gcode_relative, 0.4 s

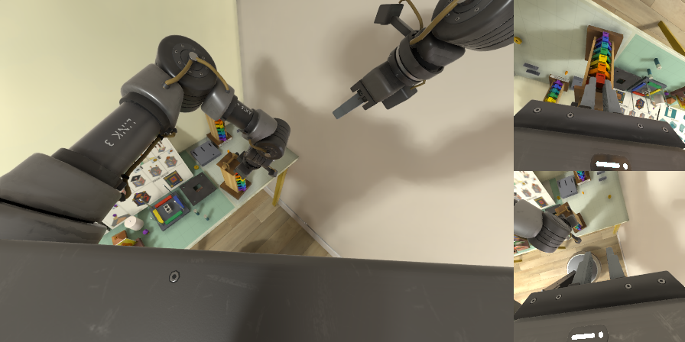R 446 -174 552, 33 29 -90, 66 -75 0, 26. L 489 81 212, 25 36 -90, -83 56 -1, 14. Base. Camera 120 4 799, 53 3 -85, 5 -100 0

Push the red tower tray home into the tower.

T2 G91 G1 X0.5 Y-0.2 Z-0.4 A0.0 B0.0 C0.0 S25.8
